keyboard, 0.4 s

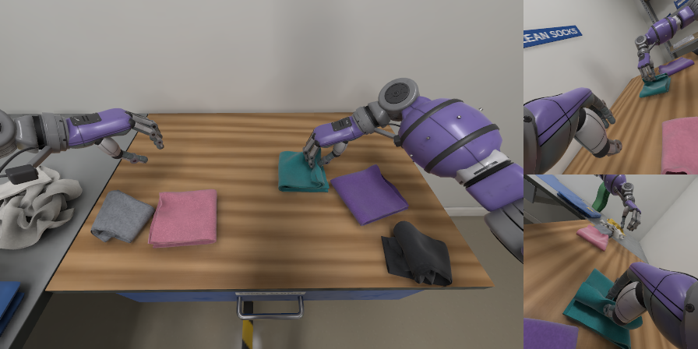R 149 405 380, -16 99 1, -99 -16 2, 4, tips 16 41 122, 20 60 126, 4 59 126, -12 53 122. L -247 317 335, 32 91 27, -69 42 -59, 30, tips 15 -24 124, 21 -69 125, 4 -70 125, -12 -70 122. Base. Head 0 50. Camera 1254, 0 77 64, 100 0 0

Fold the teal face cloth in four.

R> d5 f2 e1 j6 x4
